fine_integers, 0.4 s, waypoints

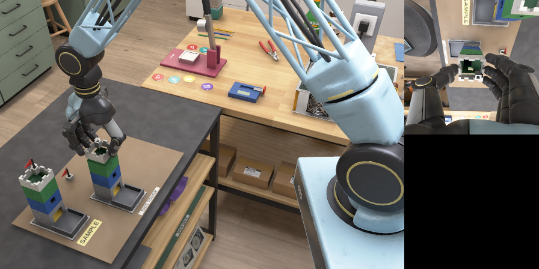R 640 -322 198, 1 0 -100, 90 -43 1, 53, tips 0 -40 175, 30 37 178, 0 37 178, -30 37 178. Camera 394 513 965, -2 -75 -66, -100 3 0
63985,-32159,19756,26484,16802,99,5349,0,-3974,17539,3034,3695,17786,0,3705,17819,-3034,3702,17792

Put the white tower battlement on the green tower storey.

63965,-32151,18822,26479,16796,105,3858,0,-2992,17345,3034,3211,17694,0,3116,17719,-3034,3206,17694
